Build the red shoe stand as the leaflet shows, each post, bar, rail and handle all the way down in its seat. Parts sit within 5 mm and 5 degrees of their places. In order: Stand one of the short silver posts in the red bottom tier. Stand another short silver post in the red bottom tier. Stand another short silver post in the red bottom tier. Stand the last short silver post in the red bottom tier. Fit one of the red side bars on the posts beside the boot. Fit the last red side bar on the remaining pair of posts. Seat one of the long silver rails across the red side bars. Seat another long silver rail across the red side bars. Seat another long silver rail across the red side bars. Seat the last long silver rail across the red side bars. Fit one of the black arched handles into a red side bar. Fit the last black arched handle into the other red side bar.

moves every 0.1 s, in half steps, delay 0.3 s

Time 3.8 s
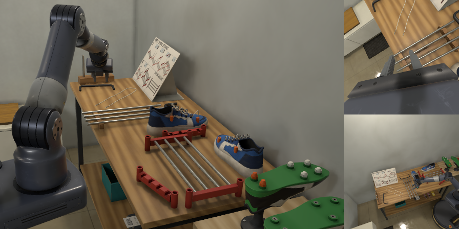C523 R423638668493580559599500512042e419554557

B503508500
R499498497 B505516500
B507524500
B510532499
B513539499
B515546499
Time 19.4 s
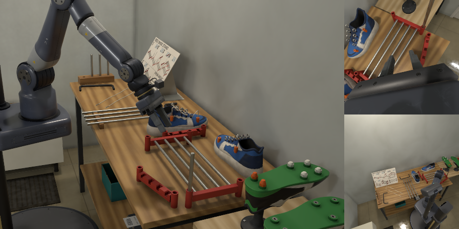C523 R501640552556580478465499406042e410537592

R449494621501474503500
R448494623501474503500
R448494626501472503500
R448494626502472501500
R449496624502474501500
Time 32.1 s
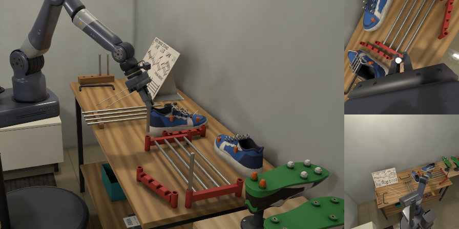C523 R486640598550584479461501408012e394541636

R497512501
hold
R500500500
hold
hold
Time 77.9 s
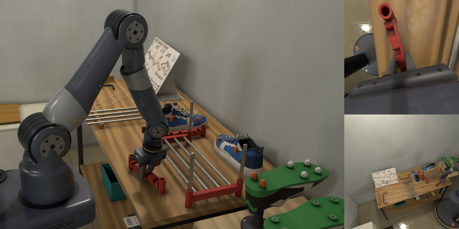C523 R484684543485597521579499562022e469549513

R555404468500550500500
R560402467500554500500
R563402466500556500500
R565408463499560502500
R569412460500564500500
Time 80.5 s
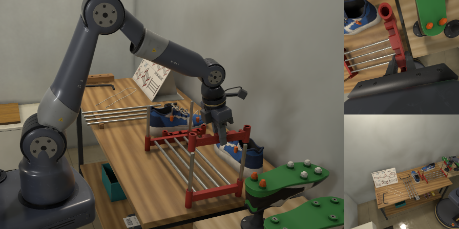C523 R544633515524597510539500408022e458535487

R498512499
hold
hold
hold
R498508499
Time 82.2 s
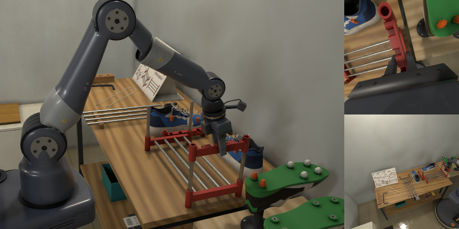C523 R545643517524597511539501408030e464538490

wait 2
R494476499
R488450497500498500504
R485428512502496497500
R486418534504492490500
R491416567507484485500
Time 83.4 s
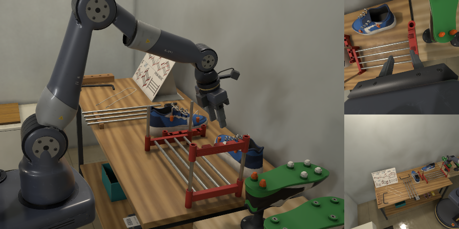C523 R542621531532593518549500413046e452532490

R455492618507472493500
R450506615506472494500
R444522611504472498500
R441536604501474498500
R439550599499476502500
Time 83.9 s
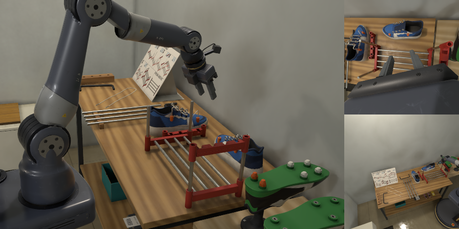C523 R534611563537587533569498428046e448532496

R438560589498478503500
R438572582497478505500
R441580574495480504500
R442588563494482506500
R445594555493484507500
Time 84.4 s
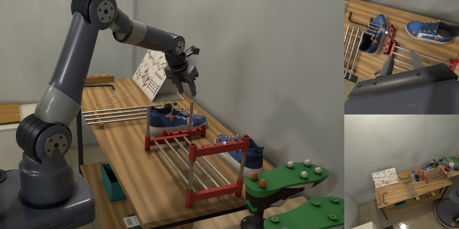C523 R518623591529587540584497446046e449537509

R450592547493486507500
R456586541492486505500
R466564528495490504500
R477542519498494503500
R488520509499496502500
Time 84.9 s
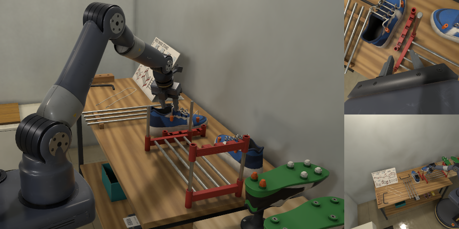C523 R502647609517591538592499460046e453548526

R497504501
hold
hold
hold
R499498497
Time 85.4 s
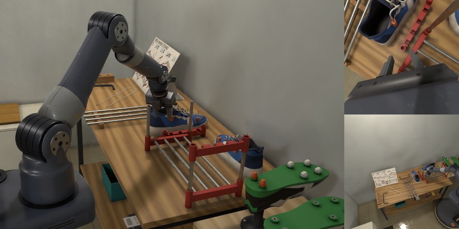C523 R497658614513592536594500466046e454554533

hold
R499496497
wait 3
R502516501
R505534508
R508550517
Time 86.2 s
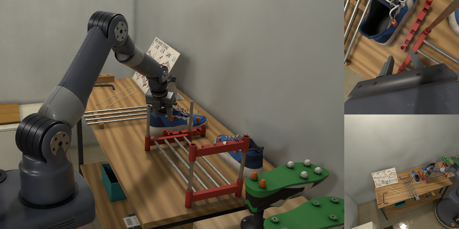C523 R497658614513592536594500466046e454554533

R509558520500502500500
R509562520
R510556518
R508542514500500500500
R504530509
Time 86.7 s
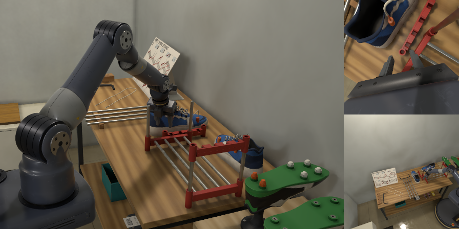C523 R499670617513593536594500465046e457561538

R500516504
hold
hold
hold
R501498498500500500460
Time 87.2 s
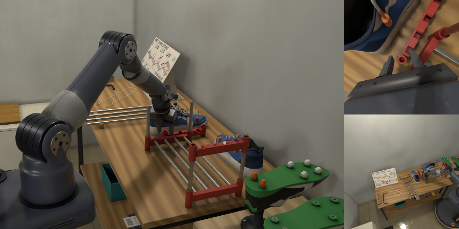C523 R500679621513593535594500465046e460570544

R501498498500500500460
R499498497500500500460
hold
hold
R499498497500500500460
hold
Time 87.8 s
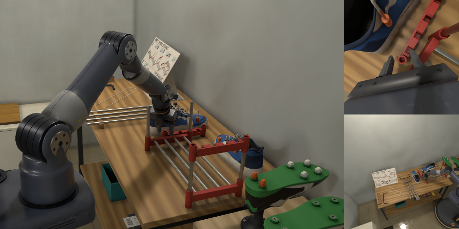C523 R500679621513593535594500465045e460570544

hold
hold
hold
R499478497
R499450497
R499418494
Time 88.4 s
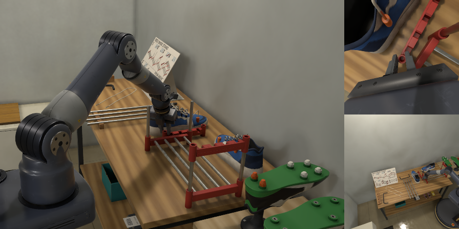C523 R500679621513593535594500465022e460570544

R494398491
R491384488
R488378485
R488374485
R488374485500502500500
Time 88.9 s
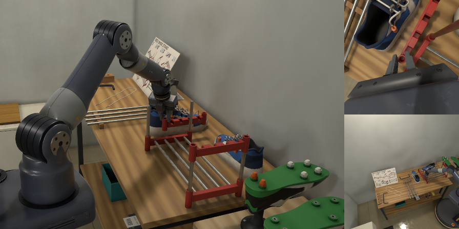C523 R499660620513593535594500465022e457561539

R481382477
R471396463
R453434443500502500500
R441474431500504500500
R450496441
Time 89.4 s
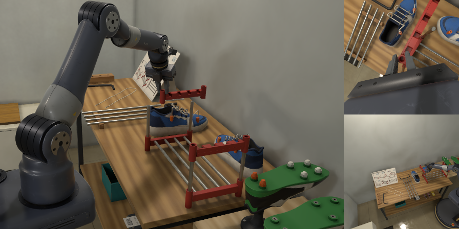C523 R495628615513593535593500464022e449546526

R465498457500502500500
R483500478
hold
R499500497
hold
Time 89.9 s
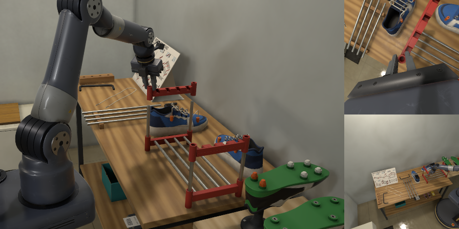C523 R483622601514593535592500462022e439535512

hold
R501510498501500498500
R501524498501502498500
R499528497501502498500
R499524497
R499520497
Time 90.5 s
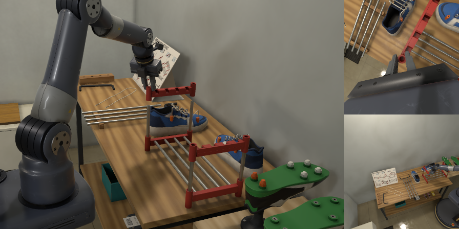C523 R483623601514593535592500462022e439535512

R499516497
R501508498
hold
hold
hold
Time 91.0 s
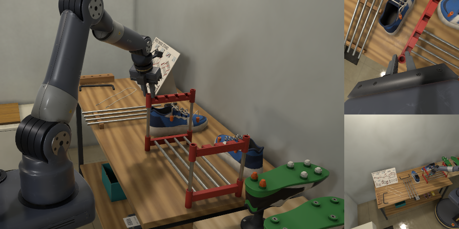C523 R483630601515593535592500461022e440536514

R499508497
R499518497
R501522498
R501520498
hold
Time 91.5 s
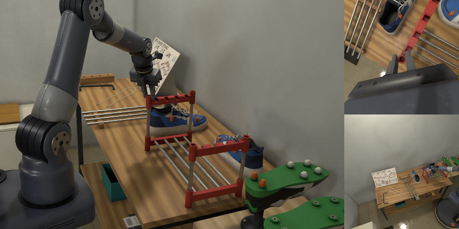C523 R483632601515593535592500461022e440536514

hold
R499504497
hold
R499504497500500500520
R501502498
R501498498
hold
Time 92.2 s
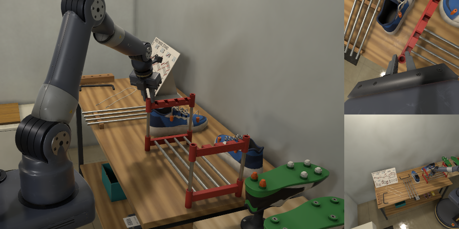C523 R483635601515592535592500461022e441537516

hold
hold
hold
hold
hold
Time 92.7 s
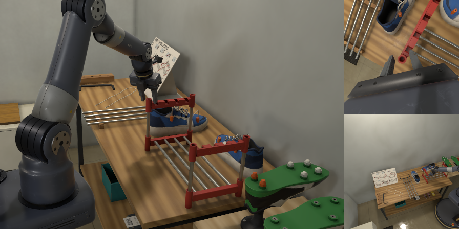C523 R483635601515592535592500461042e441537516

R498484492
R496470488
R494458482
R493454481
R494458482
R494470487
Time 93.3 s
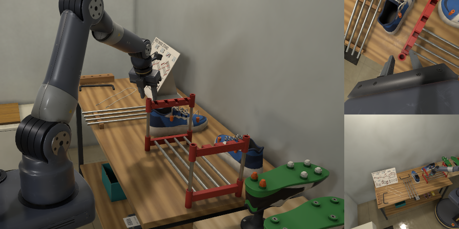C523 R482631600515592535592500461042e440536514

R497486493
R499494497
hold
hold
hold
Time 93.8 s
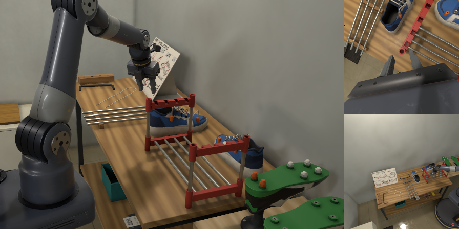C523 R481623597515592535592500461042e437533508

B500501500
B502507500
B505518500
B509530500
B512542500
B514551501
B515557501
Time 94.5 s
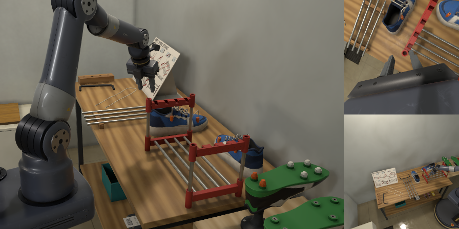C523 R479623601515592535592500461042e435533511

B517560500
B517560500
B516558500
B515554501
B513545501
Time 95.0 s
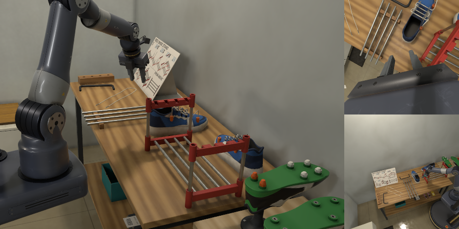C523 R468623630515592535592500461042e425533538

B510535500
B506523500
B503511500
hold
hold
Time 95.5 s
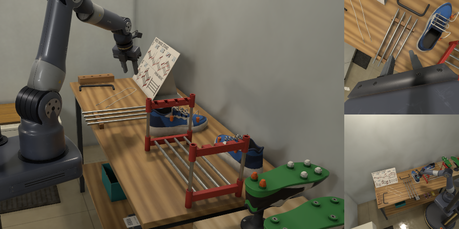C523 R459623655515592535592500461042e416533564

hold
hold
hold
hold
R496516510502510508481
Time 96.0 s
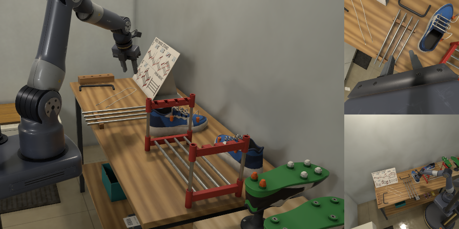C523 R459623656515592535592500461042e415533567

R491538523505520519500
R487562539504530531500
R484576549506538539500
R481588557509546546500
R480590558509548546500
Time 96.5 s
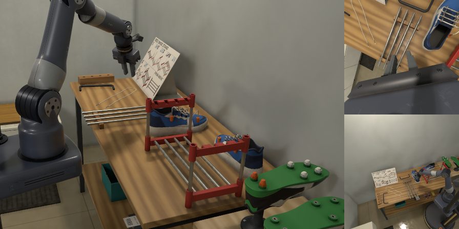C523 R457629660510593536587509452024e416535570

R481586557509546546500
R482576552510540541500
R486558541507532530500
R490538527503522521500
R495518511503512511500
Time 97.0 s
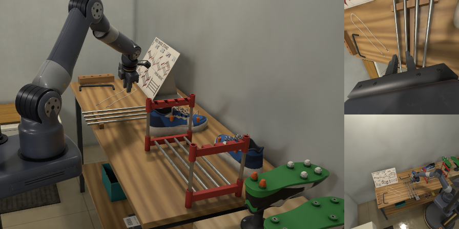C523 R452653675487590542549543424023e427548588

R499504502
hold
hold
R495518509
R490540520
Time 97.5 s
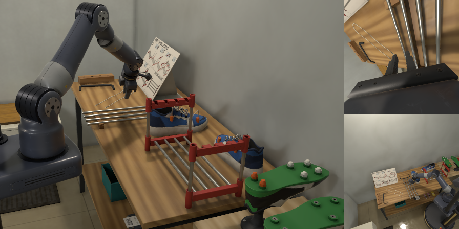C523 R451660681481586547532550420023e431556595

R487558529502498501500
R486566534
R483572534
R483568534
R488556528
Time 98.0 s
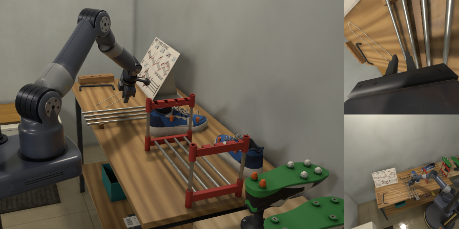C523 R449670686481586547533551420023e431562600

R491538518
R495518509
hold
hold
hold
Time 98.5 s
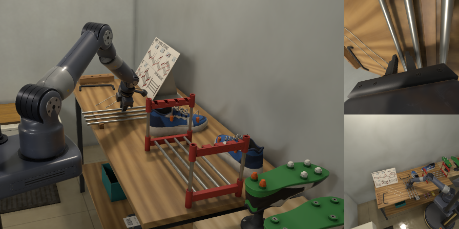C523 R445686694481586547533551420023e432576609

R499498497500500500477
hold
hold
hold
hold
hold
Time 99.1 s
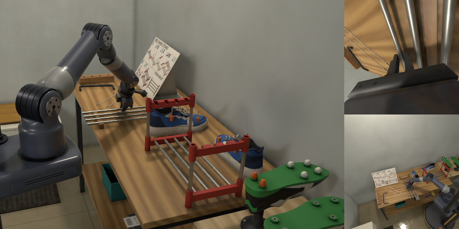C523 R445686694481586547533551420012e432576610

R499474497
R501450494
R514428473501508498500
R527422449500516500500
R535416428500522500500
R539420418500526500500
